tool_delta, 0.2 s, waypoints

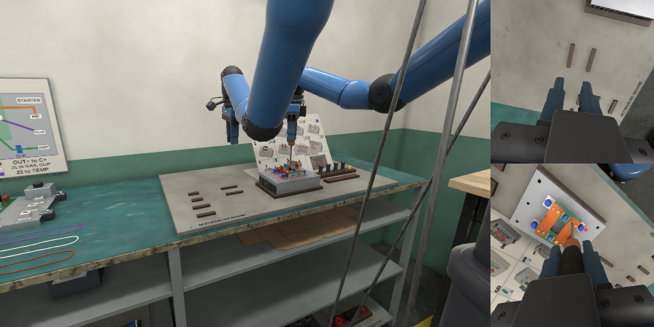R 171 159 878, 0 100 0, -29 0 -96, 30. L -49 169 893, -2 100 7, 43 7 -90, 24. Base. Camera 386, 0 28 96, 100 1 0

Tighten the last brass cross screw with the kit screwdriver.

R500500500500499539490 L500500500 B500500500
